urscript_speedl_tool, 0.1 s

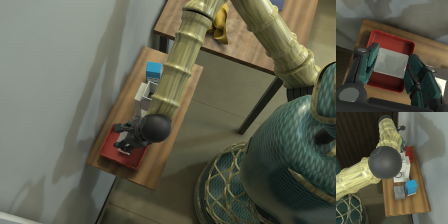R -85 1083 360, -42 89 16, 35 0 94, 57. Camera 1193, 5 92 39, 100 -5 0

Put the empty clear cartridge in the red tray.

speedl(in_tool([0.000, 0.000, 0.000, 0.00, 0.00, 0.00]), a=5)
rq_move(79)
